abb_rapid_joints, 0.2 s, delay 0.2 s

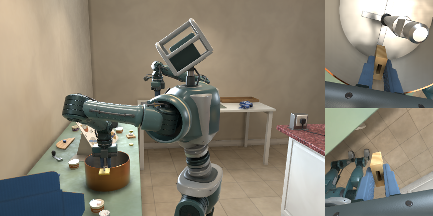R joints 120 78 -94 115 -73 110 34, 351 -365 345, 0 0 -100, 10 -99 0, 17. L joints 103 32 -124 113 90 -61 17, 391 128 98, 0 1 -100, -87 -49 0, 17. Torso joints 489. Base. Camera -310 1076 654, 39 -89 -22, -92 -40 1
T_ROB_R: MoveAbsJ [120.2,78.0,-94.4,114.8,-73.0,110.2,33.8], vmax, fine, tool0;
T_ROB_R: g_MoveTo 17.1;
T_ROB_L: MoveAbsJ [102.7,31.9,-124.2,113.0,89.8,-61.1,17.4], vmax, fine, tool0;
T_ROB_L: g_MoveTo 17.1;
Set_torso [488.9];
Set_base [0.0,0.0,0.0];

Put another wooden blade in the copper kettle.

T_ROB_R: g_MoveTo 0.2;
T_ROB_L: MoveAbsJ [99.0,30.7,-125.4,110.9,86.4,-58.9,18.2], vmax, fine, tool0;
T_ROB_L: g_MoveTo 0.2;
Set_base [0.1,-0.1,0.0];
